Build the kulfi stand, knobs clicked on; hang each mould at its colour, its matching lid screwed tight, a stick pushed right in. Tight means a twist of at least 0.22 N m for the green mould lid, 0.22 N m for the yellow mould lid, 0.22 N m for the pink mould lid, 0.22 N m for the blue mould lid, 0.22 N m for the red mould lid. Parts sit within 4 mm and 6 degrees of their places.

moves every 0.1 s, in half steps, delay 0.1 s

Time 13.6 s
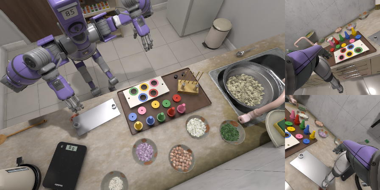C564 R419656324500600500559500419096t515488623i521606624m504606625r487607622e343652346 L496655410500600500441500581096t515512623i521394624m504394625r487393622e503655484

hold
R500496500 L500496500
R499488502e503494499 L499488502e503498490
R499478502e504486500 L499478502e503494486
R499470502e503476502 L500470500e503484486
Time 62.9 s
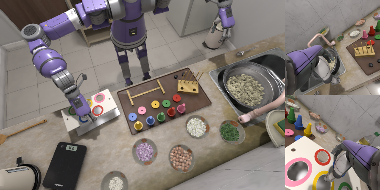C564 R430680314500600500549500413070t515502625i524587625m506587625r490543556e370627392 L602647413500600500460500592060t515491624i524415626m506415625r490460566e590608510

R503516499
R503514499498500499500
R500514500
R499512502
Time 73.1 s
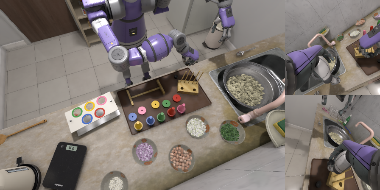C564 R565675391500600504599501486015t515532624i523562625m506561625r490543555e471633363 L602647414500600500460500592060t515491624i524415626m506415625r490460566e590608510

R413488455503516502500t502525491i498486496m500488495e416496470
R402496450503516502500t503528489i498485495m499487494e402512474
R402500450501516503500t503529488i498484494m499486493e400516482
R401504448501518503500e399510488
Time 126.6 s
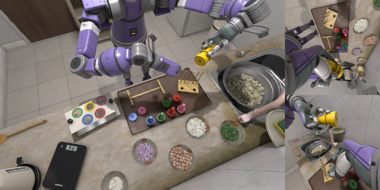C564 R541647361544576547576497435004t517531605i519557605m506543573r490540565e430638356 L562614348427508432519407469032t515477624i523431625m505430625r490456556e601624437

R550542529465496533500 L526500499485496487500e508496526
R550544529466496536500 L513500501491496492500
R551544532466496536500e599456513 L504500500
R546540529470496531500e590460519
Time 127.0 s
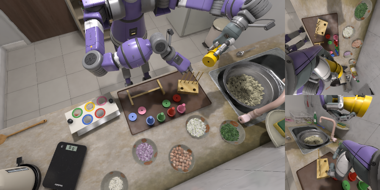C564 R551657366521595525579499439007t517531606i518562608m506543574r490540566e450631355 L569614348431506428509402483032t515477624i523431625m505430625r490456556e603624442

R540534523474496529500
R528528516481498521500 Lt502460484
R519518511486498513500
R510510506492498507500
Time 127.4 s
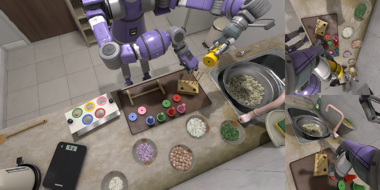C564 R559665371500600507580504441007t517531606i518563608m506543574r490540566e467624360 L569614348431506428509402484032t514477624i523431625m505430625r490456556e603624442

hold
hold
hold
R500504500
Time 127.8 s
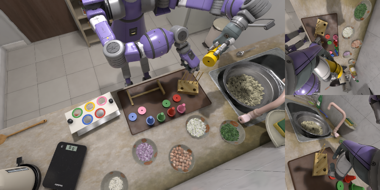C564 R560666371496600503581505441007t517531606i518563608m506543574r490540566e470623361 L569614348431506428509402484032t513477624i523431625m505430625r490456556e603624442

R499512502
R499522502
R499532502499500502500
R499540502
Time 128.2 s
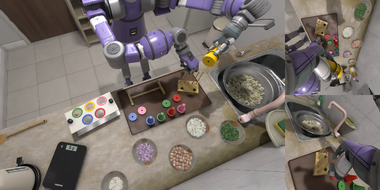C564 R560669372496600503581505441007t517531606i518563608m506543574r490540566e470625361 L569614348431506428509402484032t513477624i523431625m505430625r490456556e603624442

R498544503t500502500i500497500
R497538501t500504500i500495500
R497532501 Lt505460484m500522490
R500518500t500503500i500495500
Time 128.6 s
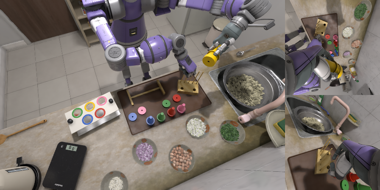C564 R560678372496600502581505441002t517534606i518559608m506543574r490540566e470630361 L569614348431506428509402484032t513477624i523431625m505430625r490456556e603624442

Ri500495500
R500500500t500502500i500495500
Rt500502501i501495500
Rt500500501i500498500
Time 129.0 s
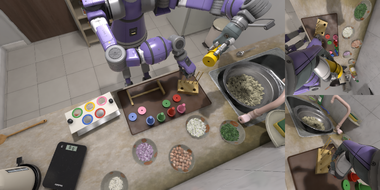C564 R560680372496600503581505441000t517536606i519554608m506543574r490540566e469631361 L569614348431506428509402484032t513477624i523431625m506430625r490456556e603624442

Rt501500499i501498498r500500499
Rt501503497i501496497m500500497r500500497
Rt501506496i501495496
Rt500505497m500500497r500500497
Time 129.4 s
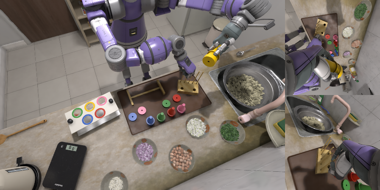C564 R560680372496600503581505441000t518536606i519553607m506543572r490540564e469631361 L569614348431506428509402484032t513477624i523431625m506430625r490456556e603624442

Rt501506498i501495498m500500497r500500497
Rm500500497r500500497
R500494500m500500497r500500497 Lt506460484
R500484500m500500497r500500497
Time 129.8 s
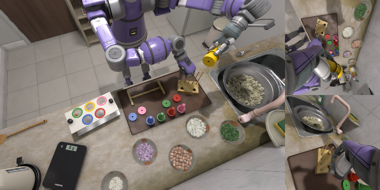C564 R560680372496600503581505441000t518537606i520553608m506543569r490540561e469631361 L569614348431506428509402484032t513477624i523431625m506430625r490456556e603624442

R500468500e503476499
R500456500502502501500m500500497r500501498e501470498
R496448495507508500500e496472495
R487450490513514498500
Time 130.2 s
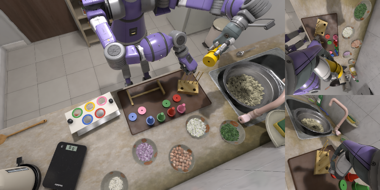C564 R560672372496600504580506440000t518537606i520553608m506544565r490541558e470627361 L569614348431506428509402484032t515477624i523431625m506430625r490456556e603624442

R478448483522520494500t500506497i500493496m500501498r500501499
R468454479527526493500
R461460475532532493500
R459464474536536493500t501506497r499501499
